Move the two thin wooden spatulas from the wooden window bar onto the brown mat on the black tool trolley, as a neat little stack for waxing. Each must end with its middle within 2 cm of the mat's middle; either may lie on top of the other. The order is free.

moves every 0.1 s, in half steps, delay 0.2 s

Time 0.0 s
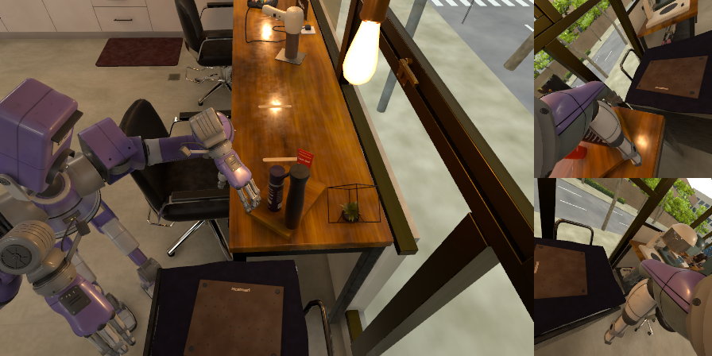C549 R432665300500600500575500434096t515488623i521606624m504606625r487607622e351646285 L487681390500600500425500566096t515512623i521394624m504394625r487393622e464690453

hold
E510500
E534500
E563500
E581500
E579500
E555500
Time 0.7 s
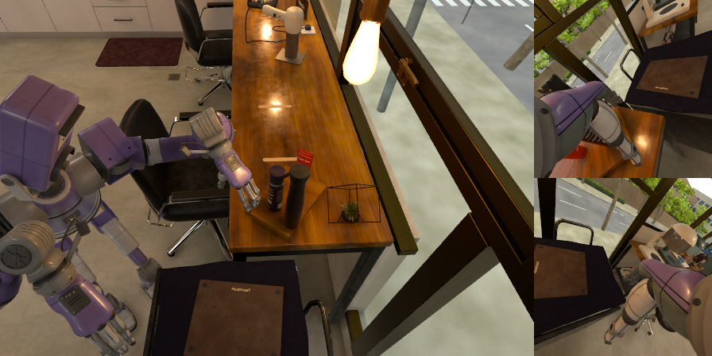C549 R432665300500600500575500434096t515488623i521606624m504606625r487607622e351646285 L487681390500600500425500566096t515512623i521394624m504394625r487393622e464690453

hold
hold
hold
hold
hold
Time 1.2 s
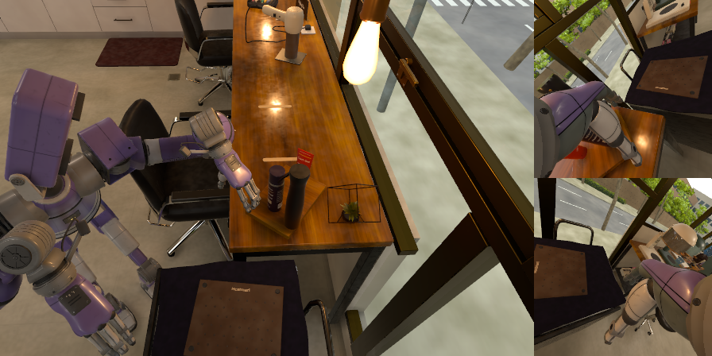C549 R432665300500600500575500434096t515488623i521606624m504606625r487607622e351646285 L487681390500600500425500566096t515512623i521394624m504394625r487393622e464690453

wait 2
Li499500500m500505500r500501500
Li497500500m500529496r500518501
Li496500500m501554477r501549490
Li495500500m502554460r502563461
Lm502533455r502546449
Lm501511470
Lr501503479
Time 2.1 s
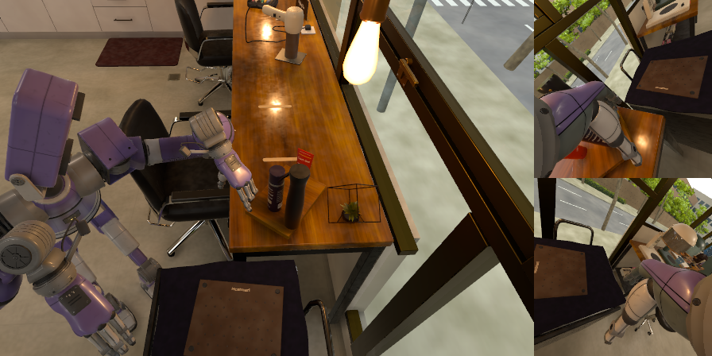C549 R432665300500600500575500434096t515488623i521606624m504606625r487607622e351646285 L487681390500600500425500566077t515512623i517395624m505445605r488441611e464690453

Lr500500492
Lr500500495
hold
Lm500500499
hold
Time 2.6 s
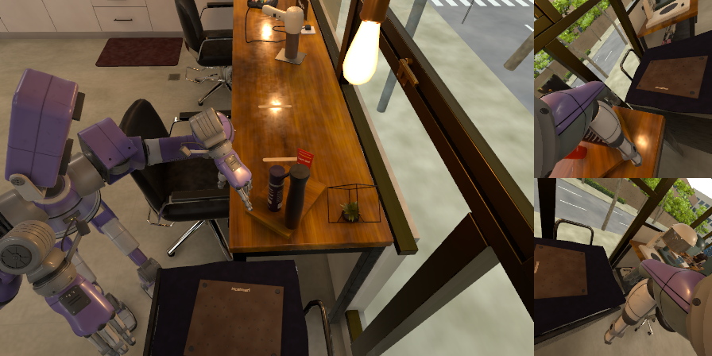C549 R432665300500600500575500434096t515488623i521606624m504606625r487607622e351646285 L487681390500600500425500566072t515512623i515395624m506456575r490460567e464690453

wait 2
L486500523498492500500t500498501i500508502e483484543
L474502545498486500500t500493502i500513502e462466587
L472504555498484500500t500488501i500516497
L482504549496486499500t500487501i500512494e448464584
L486504540496486499500t500490500i500511487e455474563
L486502540498486500500i501511485e479512526
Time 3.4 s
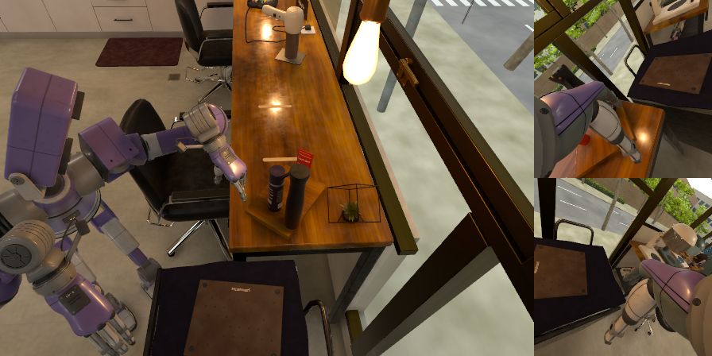C549 R432665300500600500575500434096t515488623i521606624m504606625r487607622e351646285 L483681397501600499420501560060t515507624i515408625m506456574r490460566e458685466

L487504544498486500500t500499498i501511489e497548497
L492510558496480499500t500495493i501510494e496564491
L491512568496474499500t500490486i500505499e481552510
L492514574498472500500t501489483i501505500e463532534
L496514575499472498500t501490487e452520544
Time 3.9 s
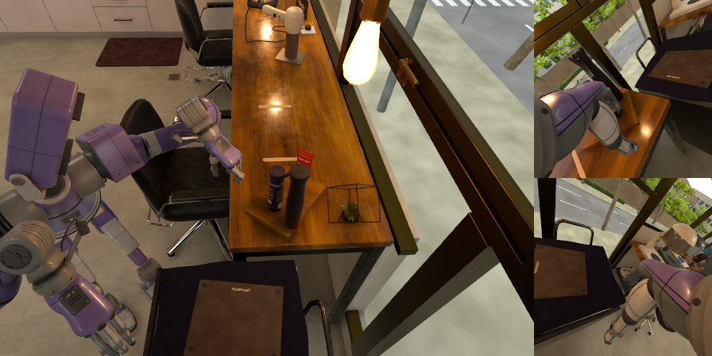C549 R432665300500600500575500434096t515488623i521606624m504606625r487607622e351646285 L480682408502600496414504550041t515496624i516424608m506456574r490460566e452691473

L498516574497470497500t501491494e448522543
L501518577496468499500t500497500i500502499e447524538
L504520581496466499500t500496499i501506498m500500498r500500498e444526535
L506522584495462497500t500499499i500499500m500501500r501500500e443530529
L508524582495462497500t501497499i500498501m500500501e445532523
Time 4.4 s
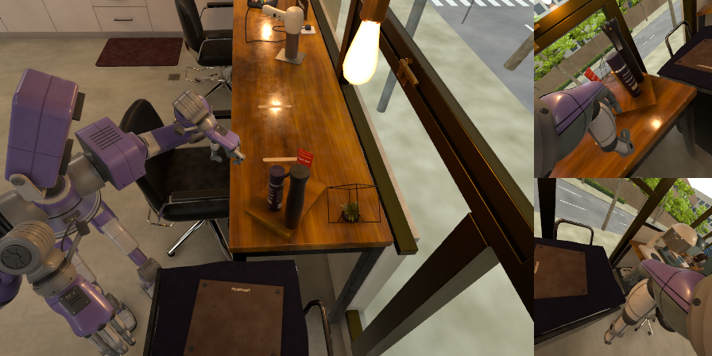C549 R432665300500600500575500434096t515488623i521606624m504606625r487607622e351646285 L479686429506600492403508523021t516480607i517431608m506456574r490460566e440699483

L509524579494462499500t500497500r500500501e445526523
L512524577494462499500t500498500e442518525
L512524577495462497500t500499500e440512524
L512524575497464497500e438506526
L514526576495462497500e436498525
